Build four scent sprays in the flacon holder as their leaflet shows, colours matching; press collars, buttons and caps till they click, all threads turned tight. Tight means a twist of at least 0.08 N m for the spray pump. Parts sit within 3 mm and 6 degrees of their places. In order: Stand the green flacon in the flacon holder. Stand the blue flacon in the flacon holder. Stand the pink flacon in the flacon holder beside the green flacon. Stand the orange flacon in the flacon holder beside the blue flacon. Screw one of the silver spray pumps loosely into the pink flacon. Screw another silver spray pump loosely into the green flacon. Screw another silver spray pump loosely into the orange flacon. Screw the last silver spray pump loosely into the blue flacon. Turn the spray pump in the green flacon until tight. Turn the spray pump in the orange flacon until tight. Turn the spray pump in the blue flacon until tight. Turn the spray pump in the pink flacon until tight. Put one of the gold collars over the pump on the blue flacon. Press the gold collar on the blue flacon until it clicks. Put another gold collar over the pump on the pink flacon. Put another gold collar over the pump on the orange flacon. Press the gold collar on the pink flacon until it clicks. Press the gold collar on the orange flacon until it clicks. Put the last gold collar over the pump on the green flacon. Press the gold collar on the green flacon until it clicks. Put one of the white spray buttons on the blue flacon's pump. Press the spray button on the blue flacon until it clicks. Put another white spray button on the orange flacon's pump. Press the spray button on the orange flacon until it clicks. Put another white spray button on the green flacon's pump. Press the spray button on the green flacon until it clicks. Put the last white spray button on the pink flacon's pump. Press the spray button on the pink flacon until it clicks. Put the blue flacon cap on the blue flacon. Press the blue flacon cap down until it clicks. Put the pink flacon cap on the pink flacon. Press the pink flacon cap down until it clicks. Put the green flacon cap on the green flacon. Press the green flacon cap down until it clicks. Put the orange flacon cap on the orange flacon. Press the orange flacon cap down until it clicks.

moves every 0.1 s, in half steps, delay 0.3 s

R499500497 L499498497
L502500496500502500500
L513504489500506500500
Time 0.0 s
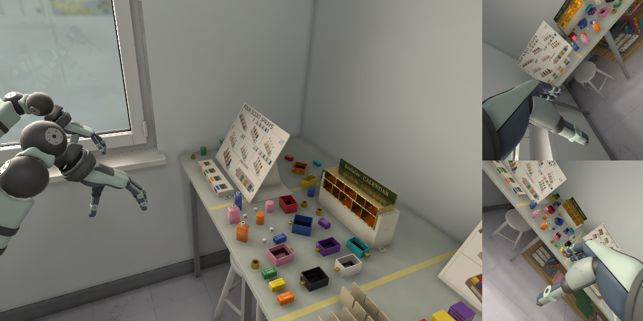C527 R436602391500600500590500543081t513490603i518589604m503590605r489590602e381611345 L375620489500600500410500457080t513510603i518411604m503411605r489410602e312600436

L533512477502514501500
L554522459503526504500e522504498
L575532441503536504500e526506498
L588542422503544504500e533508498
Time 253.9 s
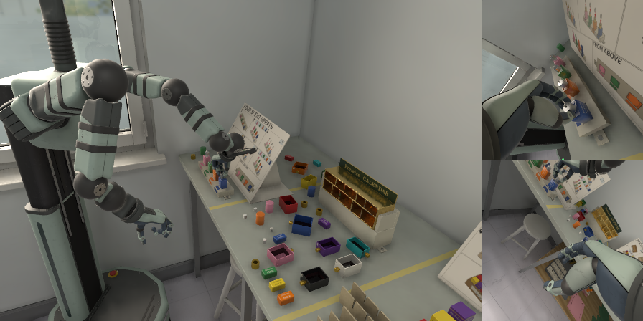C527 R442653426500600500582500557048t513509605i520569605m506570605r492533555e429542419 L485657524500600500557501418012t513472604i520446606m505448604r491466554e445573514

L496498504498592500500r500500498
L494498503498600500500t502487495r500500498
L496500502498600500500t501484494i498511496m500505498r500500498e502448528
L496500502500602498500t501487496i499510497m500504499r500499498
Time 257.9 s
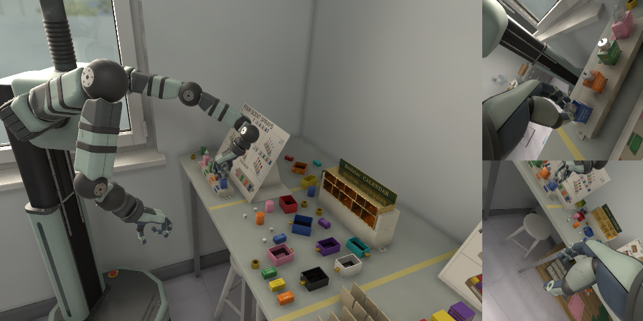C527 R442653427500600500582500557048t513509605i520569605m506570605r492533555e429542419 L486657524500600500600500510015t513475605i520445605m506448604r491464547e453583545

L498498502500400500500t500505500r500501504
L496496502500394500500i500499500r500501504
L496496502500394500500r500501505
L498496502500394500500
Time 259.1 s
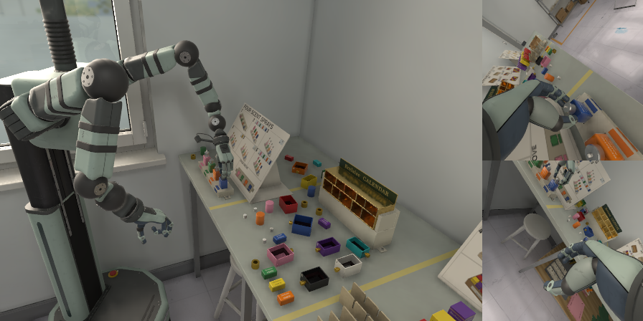C527 R442653427500600500582500557048t513509605i520569605m506570605r492533555e429542419 L486657525500600500442500581027t512480605i520441606m506441605r491466555e450546550

L498498500500406498500
L498500500500408498500
L500500500502406500500
L500498500502404500500
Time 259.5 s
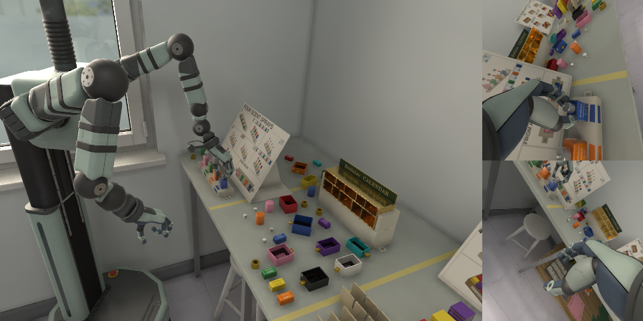C527 R442653427500600500582500557048t513509605i520569605m506570605r492533555e429542419 L485657525499600500403499523027t512480605i520441606m506441605r491466555e447541539

L500500500502398498500
L500500500502394498500e507546469
L500500500500390500500
L500500502500390500500
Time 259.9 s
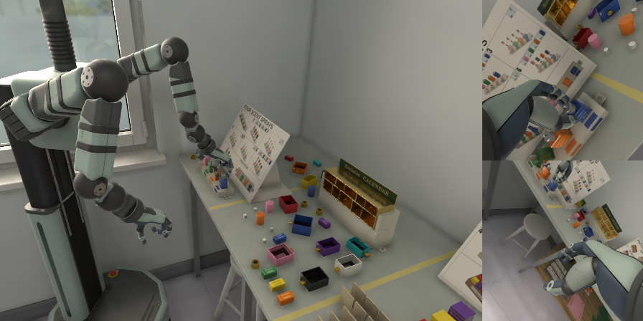C527 R442653426500600500582500557048t513509605i520569605m506570605r492533555e429542419 L485657525500600500410500456027t512480605i520441606m506441605r491466555e444545525

L498500502502392500500
L496500500502394500500
L496498502500394500500
L498498502500404500500
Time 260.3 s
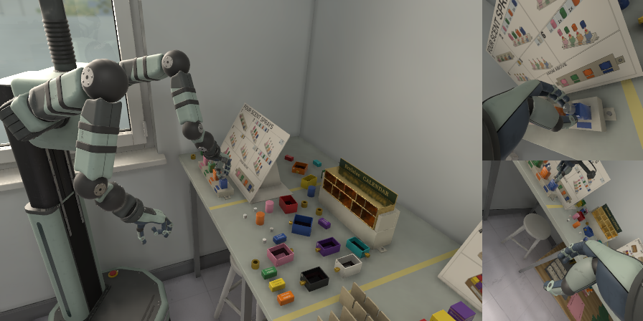C527 R443653427500600500582500557048t513509605i520569605m506570605r492533555e429542419 L486657525500600500469500405027t512480605i520441606m506441605r491466555e446555521

L498500502500420500500e491564467
L498500500500450500500
L496496500500480500500
hold
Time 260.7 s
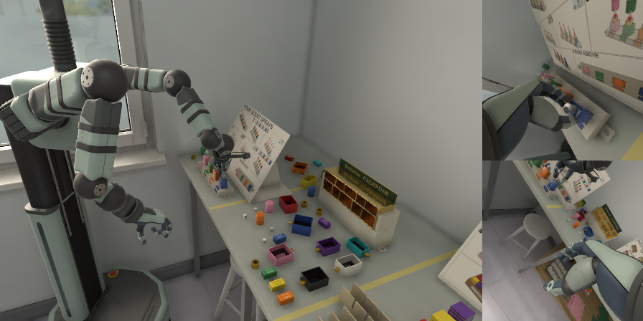C527 R443653427500600500582500557048t513509605i520569605m506570605r492533555e429542419 L485658524500600501536501407027t512480605i520441606m506441605r491466555e446570516

L496498504
hold
hold
hold
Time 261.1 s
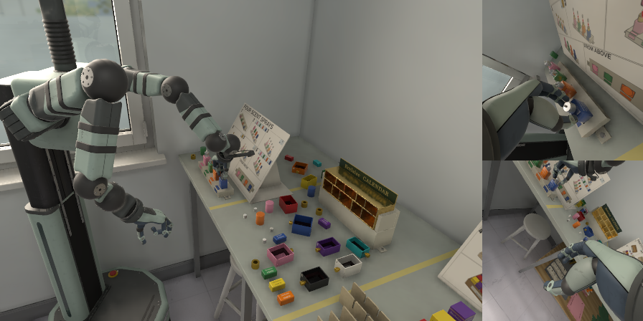C527 R442653426500600500582500557048t513509605i520569605m506570605r492533555e429542419 L485657524500600501545501411027t512480605i520441606m506441605r491466555e445571514

Lt500499500i500501500m500501500
L496498504t500495500i500505500m500504500
L496496504500504500500t500494500i500506500m500505500
Lt500495500i500506500m500505500
L498498504t500499500i500502500m500501500
Lt501493498i500504499m500504499
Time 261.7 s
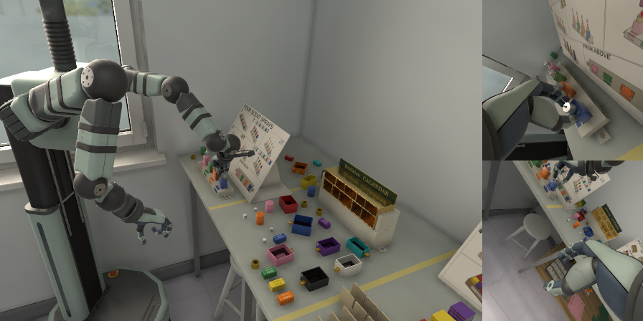C527 R442653426500600500582500557048t513509605i520569605m506570605r492533555e429542419 L486657524500600501544501410021t512478605i520444606m506444605r491466555e446571514

Lt502486495i499507497m499506497r500500497
Lt501491497i499505498m500504498
L496498502498504498500t501491498i499506498
L496498504498524498500t501490497i499508498m500503499r500500498
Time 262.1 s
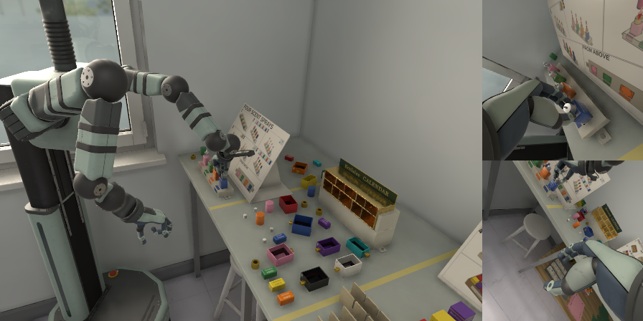C527 R442653427500600500582500557048t513509605i520569605m506570605r492533555e429542419 L486657524499600501543501410014t513474604i520447606m505448605r491466555e445571514

L496498504500546500500t501487496i499509497m500505498r500500498
L494498505500570500500r500500498
L496498504500586500500t501486495i498509497r500499498
L496498502498596500500r500499498
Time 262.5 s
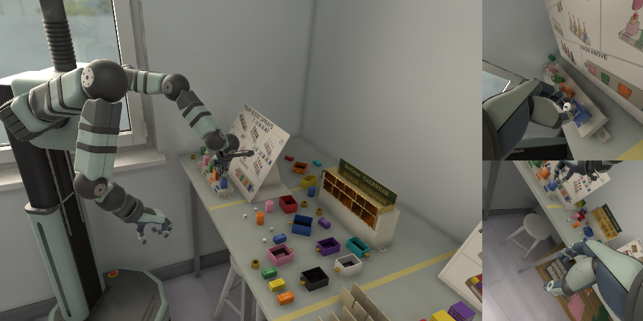C527 R443653426500600500582500557048t513509605i520569605m506570605r492533555e429542419 L486657524500600500532500405012t513473604i520447605m505449604r491466552e446566516

L496500502500596500500t501485495i498510497m499505498r500499498e498450522
L498498502500596500500t501484495m499506498r500499498
L498500502500596500500t501483494i499511496
L498498504498596500500r500499499
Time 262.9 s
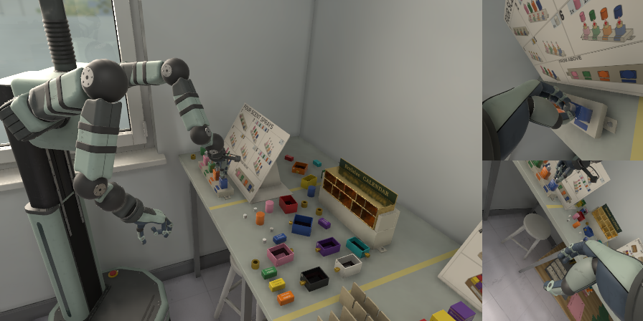C527 R442653426500600500582500557048t513509605i520569605m506570605r492533555e429542419 L485657525500600500479500402011t513472604i520447605m506449604r491465549e446556519

L498498504498594500500
L498498504498594498500t502483493i498512496m500506497
L498498502498594498500
L498498502500592500500t503481493i497513496m500507497
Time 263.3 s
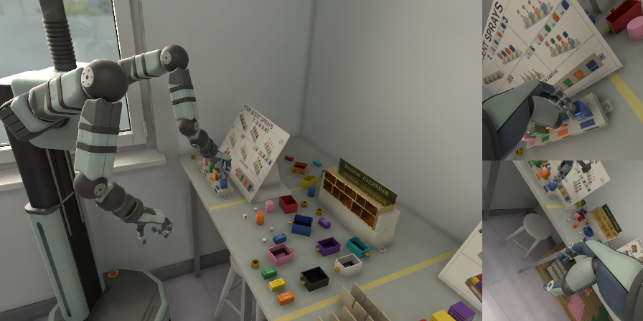C527 R442653426500600500582500557048t513509605i520569605m506570605r492533555e429542419 L485658525499600501421500439010t512472604i520448605m505450604r491464547e445547524

L500498502500592500500
L500498502498594500500
L502496502498596500500t502483493i498511496m500506497
L502496500498598500500t501486495i498510497m500505498
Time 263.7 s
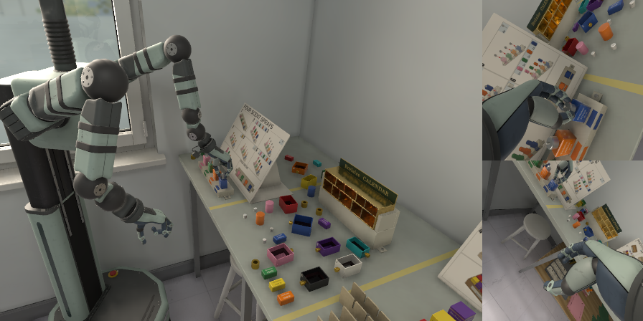C527 R442653427500600500582500557048t513509605i520569605m506570605r492533555e429542419 L485658525500600500400500502010t512472604i521448605m505450604r491463547e446542536

L500498500498598500500t501488496i498509497m500504499
L500498500498598500500
L500498498500598500500t500492498i499508498m500502499
L498498498500596498500i499507498
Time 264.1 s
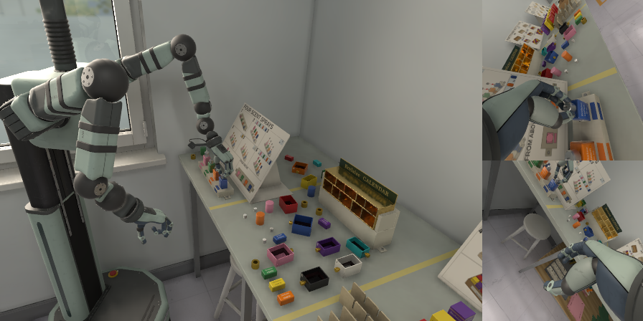C527 R442653427500600500582500557048t513509605i520569605m506570605r492533555e429542419 L486657525500600500429500571011t513472604i520447606m505450604r491463547e449545551

L498498498498598498500i499508498
L498500500498596500500t501492498i499507498m500501500
L498500500500596500500
L496500498500596500500i499506498
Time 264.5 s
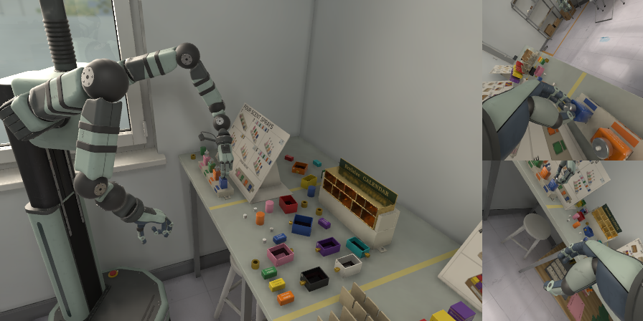C527 R442653427500600500582500557048t513509605i520569605m506570605r492533555e429542419 L486657525500600500492500600012t512473604i520447606m505450605r491463547e452554552

L496498496500594500500t500494498i499505498
L496498498500594500500t500495498m500500499
L496498502502592498500r500501501e497582486
L496498504502580498500t500491498i499507498m500502499
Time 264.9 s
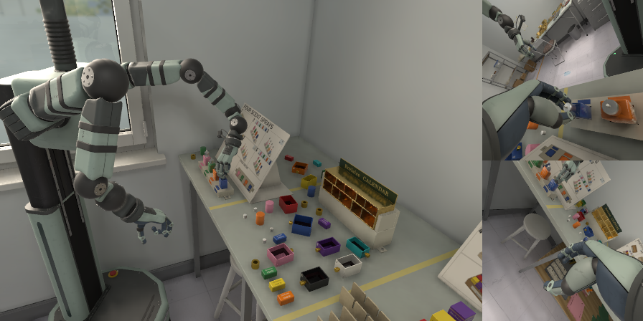C527 R443653427500600500582500557048t513509605i520569605m506570605r492533555e429542419 L486658525500600499559501581012t512473604i520448606m505449605r491463547e454570552

L494498499500564500500t501484495i499510497m500505498
L494498499500538500500t502479492i498513495m500508497
Lr500500499
Li497514495
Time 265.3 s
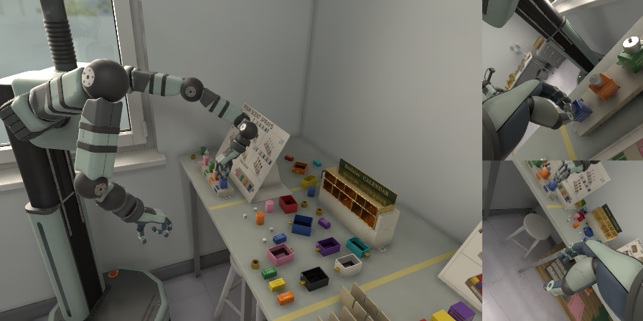C527 R443653427500600500582500557048t513509605i520569605m506570605r492533555e429542419 L486658525500600500595500532012t512473604i520448605m505449604r491464548e453583548

Lt502483494i498512496m500506498r500499499
L496496502500500500500t502488496i498510497m500503499
Lt501489497i499508497
Lt501494498i499505498m500502499
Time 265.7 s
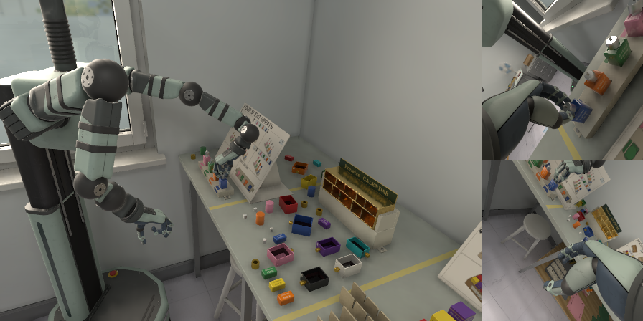C527 R442653427500600500582500557048t513509605i520569605m506570605r492533555e429542419 L486658525500600500598500521010t512472604i520448605m505450604r491464547e453584547

Lt500499500i500501500m500501500
Lt500500499i500499500m500499500
Lt500500499
L496496500500488500500i500499500m500499500
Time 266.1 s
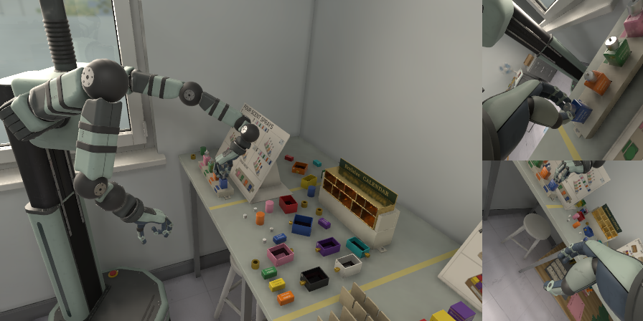C527 R442653427500600500582500557048t513509605i520569605m506570605r492533555e429542419 L486658525500600500598500521012t512473604i520448605m505450605r491464547e453584547

L496498502500464500500t500501500i500499500m500499500
L496500504502436500500t500504501i499496500m500495500
L494500503502414500500t500507501i499494500m500494500r500501504
L494498501500400500500t501505500i500496500m500494500
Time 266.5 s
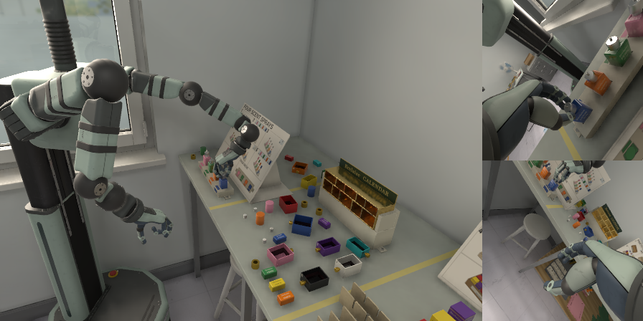C527 R442653427500600500582500557048t513509605i520569605m506570605r492533555e429542419 L486657525500600500597501524015t512474604i521446606m505448605r491464547e453583547

L496496500498394500500t501503500r500501504
L498496502498392500500r500501504
L496496502500390500500r500501504
L496498502500392500500e486428503
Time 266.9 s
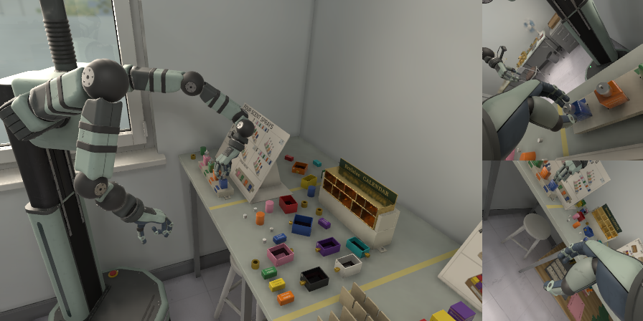C527 R443653427500600500582500557048t513509605i520569605m506570605r492533555e429542419 L486658525500600501562500579026t512480604i520441606m505442605r491465550e454568550

L496500502500392500500r500501502
L496500500500392500500
L496500500502394500500
L496500498502394498500
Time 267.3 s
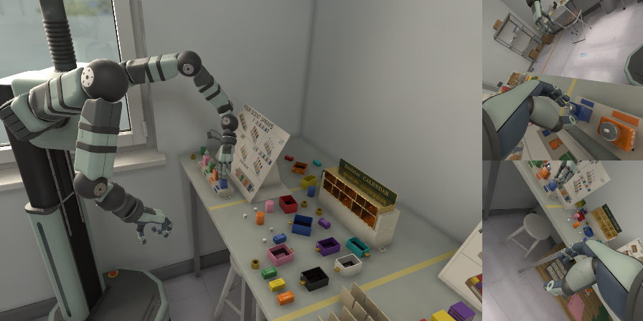C527 R442653427500600500582500557048t513509605i520569605m506570605r492533555e429542419 L486657525499600500487500599027t513481604i520441606m505441605r491466554e451552550

L496500498502398498500
L496498500500400500500
L496498500500406500500
L498500500502408500500
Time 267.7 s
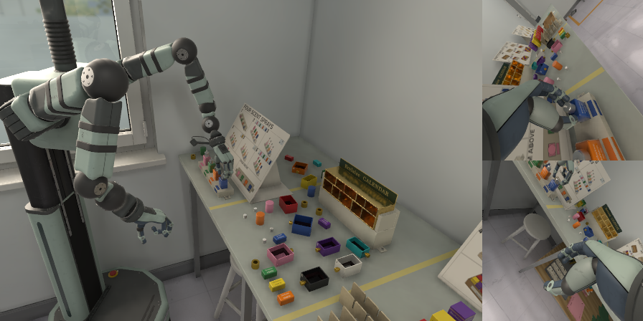C527 R442653427500600500582500557048t513509605i520569605m506570605r492533555e429542419 L486658525500600500421500562027t513481604i520441606m505441605r491466555e448543543

L500500500502406498500
L500500500502402498500e495526444
L500500500500408498500e503532470
L500500500500424500500
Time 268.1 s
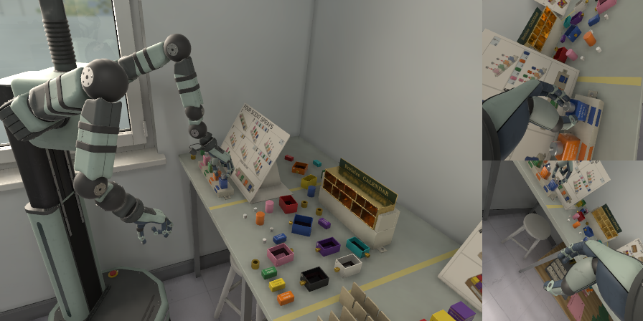C527 R442653427500600500582500557048t513509605i520569605m506570605r492533555e429542419 L485658525499600500400499498027t513481604i520441606m505441605r491466555e445542529

L498500502500452500500
L498498502502480500500
hold
L498500502500500500500
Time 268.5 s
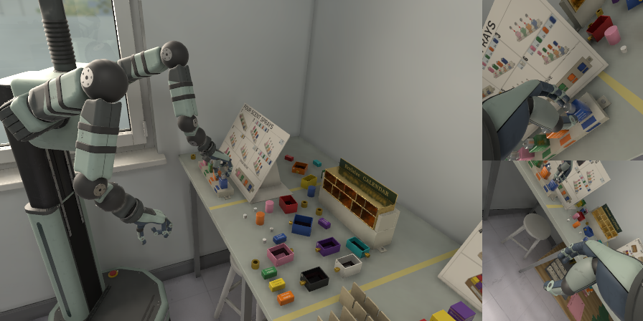C527 R442653426500600500582500557048t513509605i520569605m506570605r492533555e429542419 L485658525500600500418500442027t513481604i520441606m505441605r491466555e445547524

hold
hold
hold
L498498502
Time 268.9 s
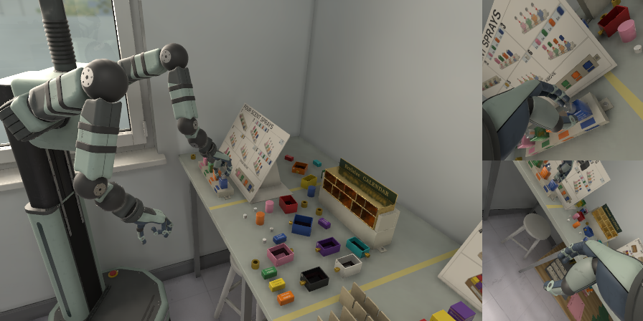C527 R442653427500600500582500557048t513509605i520569605m506570605r492533555e429542419 L485658525500600500421500439027t513481604i520441606m505441605r491466555e445547523

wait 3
L500498502500502500500t500497500i500504500m500502500
L502496502500504500500t500495500i500506500m500504500
Lt500495500i500506500m500504500
Lt500496500i500505500m500504500
Lt500496500m500504500
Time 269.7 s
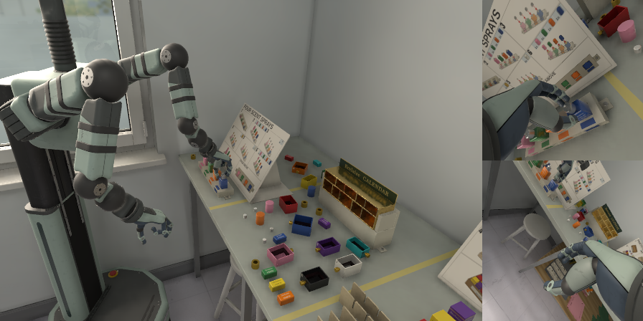C527 R442653427500600500582500557048t513509605i520569605m506570605r492533555e429542419 L485658525500600500420500439024t513480604i520443606m505442605r491466555e445547524

Lt500497499i499503499m500501500
Lt501491497i499506498m500503498r500499498
L498500502500504500500r500500497
L498500502500524500500t501491498i499506498m500504499
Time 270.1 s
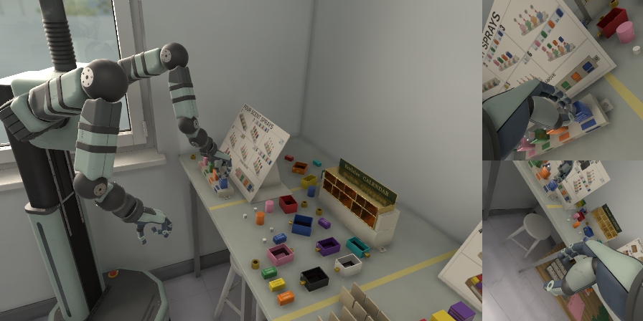C527 R442653427500600500582500557048t513509605i520569605m506570605r492533555e429542419 L486657525500600500420500440015t513475605i520448606m505447605r491466555e445547524

L498498502500548500500t501490497i499508498m500504499r500500498
L496498502498572500500t501487496i498509497m500505498r500500498
L498500504498588500500t501486495r500500498
L498500504498592500500t501485495i498509497m500505498r500500498
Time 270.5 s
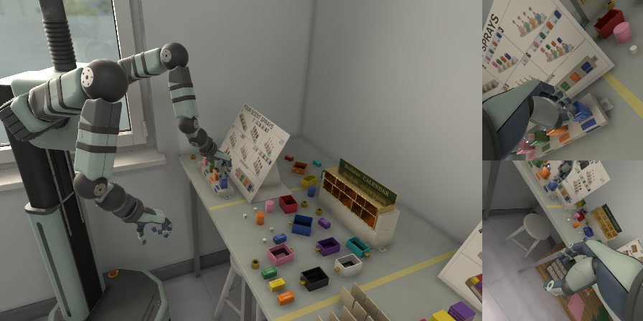C527 R442653426500600500582500557048t513509605i520569605m506570605r492533555e429542419 L486657525500600500414500450012t513474604i520449605m505448604r491466553e445545526

L498498502500594500500t502483494i498510496m499506498r500499498
L500498502500594500500t502481493i498511496m499507497r500499498
L500498502498596500500t502480493i498512496r500499498
L500498502498598500500r500499498
